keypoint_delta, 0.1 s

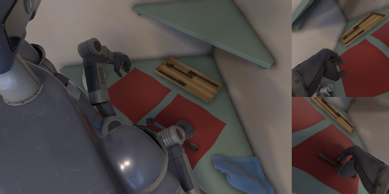R 109 755 330, 0 100 0, 62 0 78, 25, tips 15 27 125, 23 66 126, 7 67 126, -10 40 66, -21 39 60. L -137 623 605, 0 100 0, -65 0 -76, 24, tips 15 -28 125, 21 -67 125, 4 -66 125, -12 -67 122, -28 -69 109. Base. Camera 776, -4 81 59, 100 5 0

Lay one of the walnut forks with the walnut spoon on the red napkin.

R500489502504499502498499495t500500500i500501500m500500500r500500499l501500499 L500500500503500503497500497t500500500i500500500m500500500r500500500l500501500 B500500500
